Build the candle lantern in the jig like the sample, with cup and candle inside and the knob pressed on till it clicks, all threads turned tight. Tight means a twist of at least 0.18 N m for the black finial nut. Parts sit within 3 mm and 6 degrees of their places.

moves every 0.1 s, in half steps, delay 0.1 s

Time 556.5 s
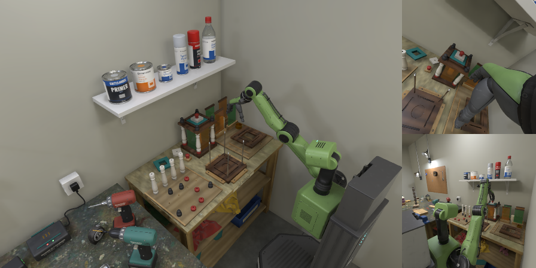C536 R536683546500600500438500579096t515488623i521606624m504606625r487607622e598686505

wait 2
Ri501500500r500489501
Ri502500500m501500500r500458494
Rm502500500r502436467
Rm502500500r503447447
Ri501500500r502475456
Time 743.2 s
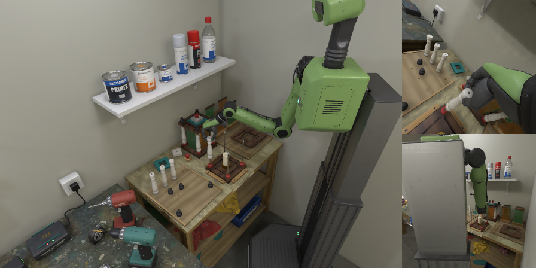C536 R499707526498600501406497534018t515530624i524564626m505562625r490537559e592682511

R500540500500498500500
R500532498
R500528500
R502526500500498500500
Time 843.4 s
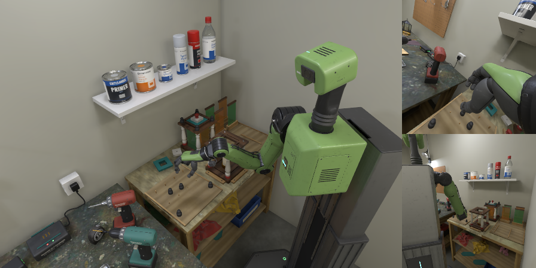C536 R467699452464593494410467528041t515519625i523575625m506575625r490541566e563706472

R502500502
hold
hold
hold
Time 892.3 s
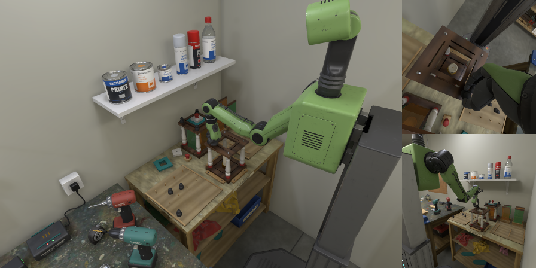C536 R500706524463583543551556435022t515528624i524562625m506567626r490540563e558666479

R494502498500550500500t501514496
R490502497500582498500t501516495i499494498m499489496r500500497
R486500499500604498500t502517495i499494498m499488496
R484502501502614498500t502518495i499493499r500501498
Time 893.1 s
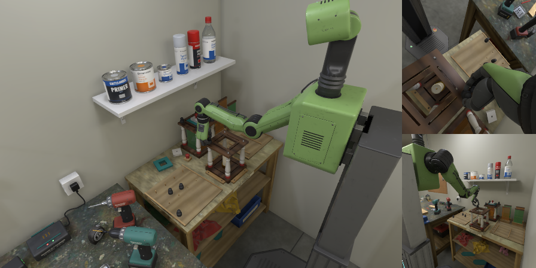C536 R498706524537582543448557436020t515529624i524561625m506567626r490542557e550657483

R495502516504618500500
R497502518502618500500
R501504518502618500500t502515496i499494498m501488496r500501500
R505504520502618500500t501509498i500497499m501491497
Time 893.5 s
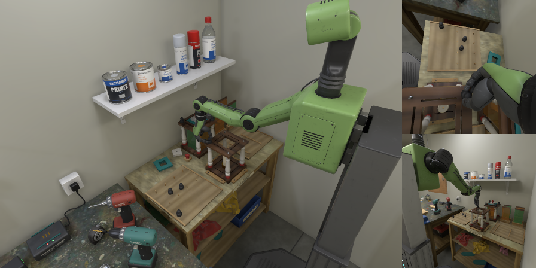C536 R497705525557582502418557499018t515530623i523560625m505566625r490542556e549652487

R511504517502618500500t501504499i500500501m501494498r500500502
R515504515500618500500i500499500m500495499r500499503
R517506513500618500500
R519506511500618500500r500499503
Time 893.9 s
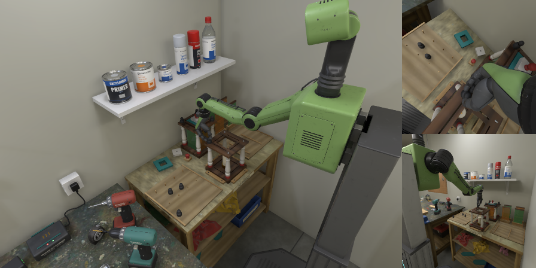C536 R497705526543582463439557555019t515529624i524560625m506566626r490542558e551653490

R520506507500618500500
R522506503500618500500r500499502
R522506499498618500500
R522504493498618500500
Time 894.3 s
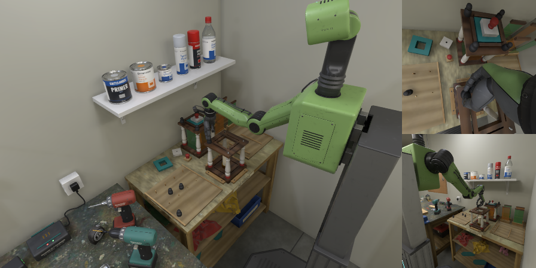C536 R498705527493583445509556582019t516529624i524560625m506566626r490541561e558661489

R520504491498618500500
R515506487498618500500
R513506485496616500500
R509504484496616500500
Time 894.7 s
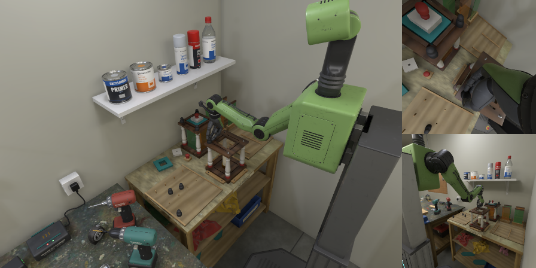C536 R499705527456582464562557554019t516529624i524560625m506565626r490541561e562665486

R505504482496618500500
R501504482496612500500
R497504484496598500500
R495504488496570500500
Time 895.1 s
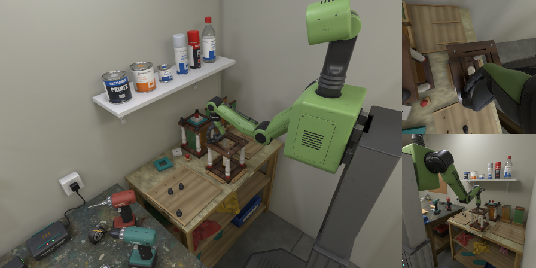C536 R500705526443581511580558484019t515529624i524559625m506566626r490541561e562668481

R496504492498534500500
hold
hold
Rt500504500m500496499
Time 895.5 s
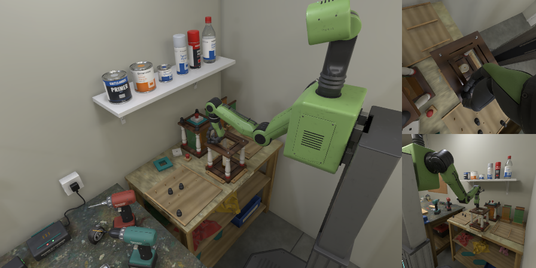C536 R500705525445582519576558472019t515529624i524559625m506565626r490541561e562668480

Rt500501500m500499500
Rt500499500i500501500m500501500
Rt500498500i500502500m500502500
Rt500496500i500504500m500504500
Rt500496500i500505500m500505500
Rt500493500i500512500m500506499r500500502
Rt500496500i500513500r500500503
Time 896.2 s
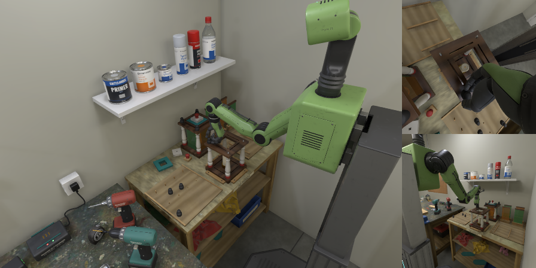C536 R500706525445582518576558472026t515525624i524563625m507569626r490541561e561668480

Ri500509501m500502500r500500504
Ri500502500
R500500500500494500500i500498500
R500502504500466500500i500498500
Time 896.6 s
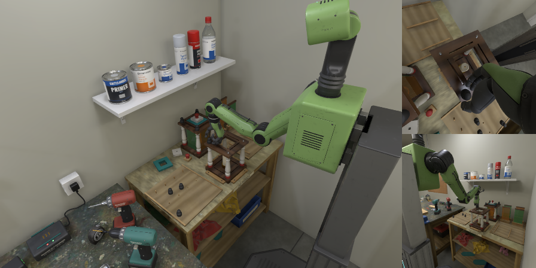C536 R500706525445582518577558472038t515521624i524575625m507573625r490541565e561668480

R500502508502434500500
R501500512502406500500
R499500514502392498500
R497500514502384498500
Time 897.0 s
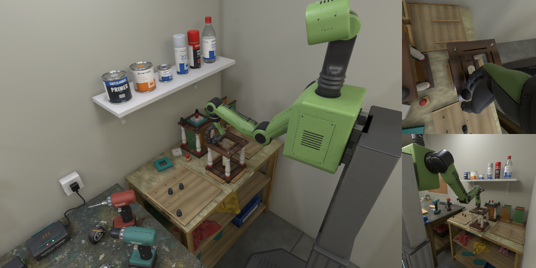C536 R500706525442582495581558507037t515521624i524573625m507573626r490541566e563668482

R493498510502382500500
R490498508502382500500
R488500507500382498500
R486500505500382498500
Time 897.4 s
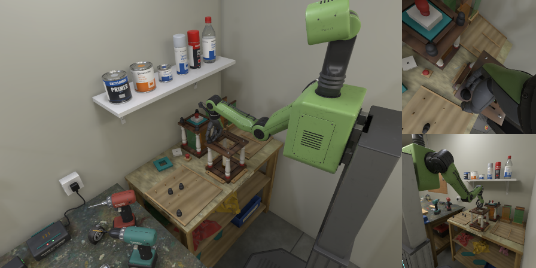C536 R499706526466582455549557566037t515521624i524573625m507573626r490541566e561665486

R486500501500382498500
R486500497500382500500
R488500495500382500500
R490498493500382498500
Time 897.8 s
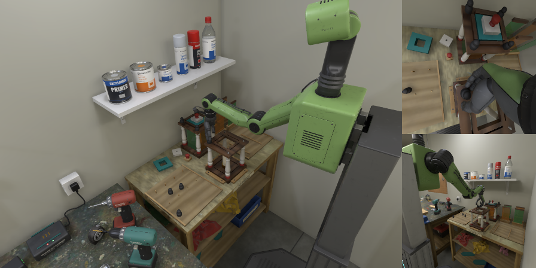C536 R498706526519582446475557578037t515521624i524573625m507573626r490541566e555657490

R490498491498382498500
R491500488498382500500
R493500486500382500500
R497500486500384500500
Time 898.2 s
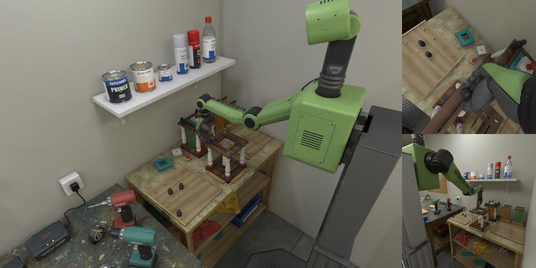C536 R498706526554582479425558532037t515521624i524573625m507573626r490541566e550652489

R501500486498384500500
R503500486498382500500
R505500488498382500500
R507500490498382500500
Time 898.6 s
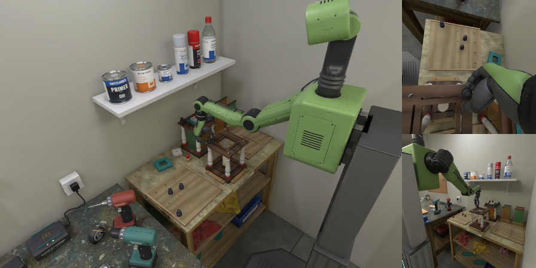C536 R498706525554582520423558472037t515521624i524573625m507573626r490541566e549654486

R512500491498382502500
R512500493498382502500
R514500497498382502500
R514500501500382502500
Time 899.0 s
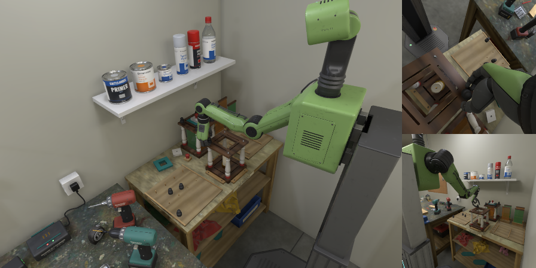C536 R498706524514583555479556420037t515521624i524573625m507573626r490541566e553661480

R514500503500386502500
R512500505500396502500
R510500507500414502500
R506500506500448500500
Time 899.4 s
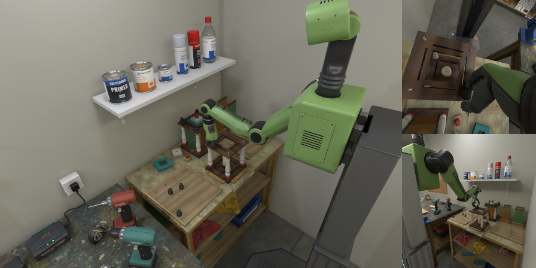C536 R499706524470582548541556428037t515521624i524573625m507573626r490541566e558666478

R502500504500480500500
hold
hold
Rt500503500i500496500m500495499
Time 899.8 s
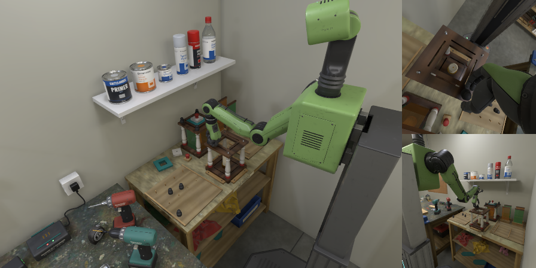C536 R499706525463582543551557436037t515521624i524573625m507573626r490541566e558667478

R500500500t500504500
Ri500495500m500495500
Rt500503500i500495500m500496500
Rt500503500m500496500
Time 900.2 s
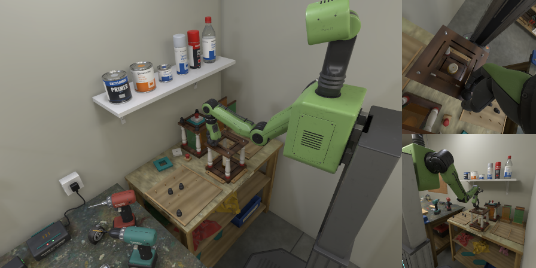C536 R499706525463582543551557436029t515524624i524568625m507568625r490541566e558667478

Ri500495500m500495500
Rt500503500i500495500m499500500
Rt500499500i500495500
Ri500497500m500501499
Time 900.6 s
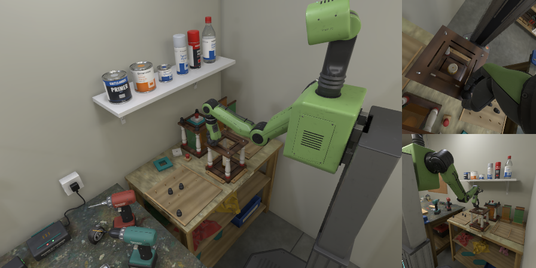C536 R500706524463582543551557436024t515526624i524563626m506567626r490541566e558667478

Rt500507499i499497499m500495499
Rr500500497
hold
R498502500500506500500i499497499m500495499r500500497
R494502500500534500500t501508498i499496499m500494498r500500497
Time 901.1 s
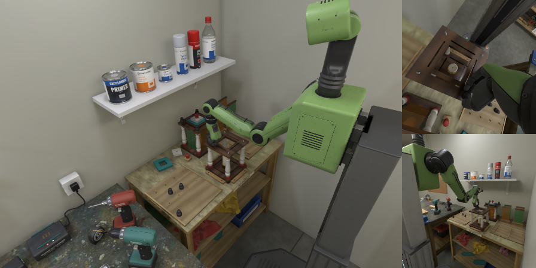C536 R500706524463582543551557435022t515527624i524562625m506566626r490541563e558667478

R490502498500566498500t501509498
R488502499500594498500t501510498m500493498r500500497
R484502499500612498500r500501498
R484502503502618498500
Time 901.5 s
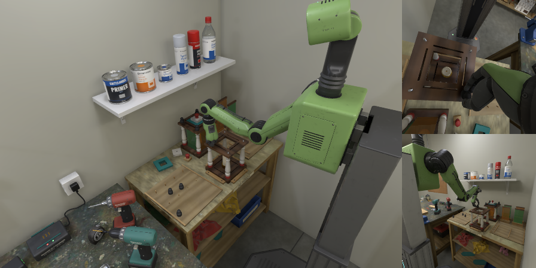C536 R499706524484583554521556420021t514527624i523562625m506566626r490541560e555664479

R484502507502620498500m500492497
R486502509502620498500t502510497
R489502513502618498500
R493502514502618500500
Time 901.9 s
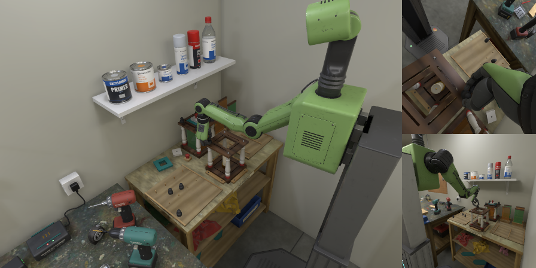C536 R498706524536582544448557436021t515528624i523561625m507566626r490542559e549656483

R497502516504620500500
R501502518502620500500t501506498i500498499m499493497
R503502520502620500500t501504499r500500501
R507504518502620500500
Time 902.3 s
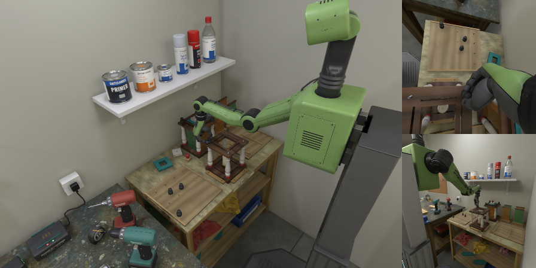C536 R497706525558582502418558498021t515528624i524562625m506567626r490542559e549652488

R511502517502620500500m500493498r500499502
R515502515500618500500
R517502511500618500500
R520504507500620500500i500499500r500500501
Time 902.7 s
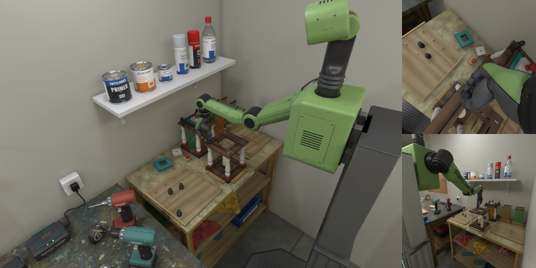C536 R497706526543582463438557555021t515528624i524561625m507566625r490541561e551653490

R522504505500620500500t500505499i499498500m499495499
R522504501500618500500
R520504497500618500500
R518504493498620500500
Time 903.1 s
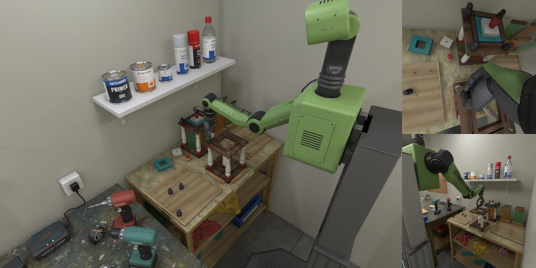C536 R498706527494583444509556582020t514528624i523561625m506565625r490541562e559661488

R516504491498620500500
R513506487498620500500
R511506483496618500500
R507504484496618500500
